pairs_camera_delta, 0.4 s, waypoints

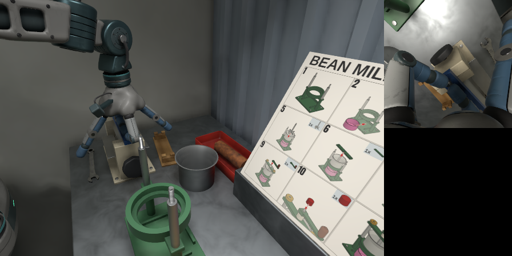R -169 37 599, 2 88 48, -53 -40 75, 7, tips 0 -13 126, 117 0 144, 0 13 126, -118 0 144. Base. Camera 431, -2 -88 -48

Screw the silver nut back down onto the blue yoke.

position x=+0 y=+1 z=+1 rotation rx=+0.7 ry=+45.9 rz=+25.2 grip=-2 thumb thumb_x=+0 thumb_y=+1 thumb_z=+0 index index_x=-5 index_y=+0 index_z=+3 middle middle_x=+0 middle_y=-1 middle_z=+0 ring ring_x=+5 ring_y=+0 ring_z=+3 | base forward=+0 left=+0 turn_left=+0.0
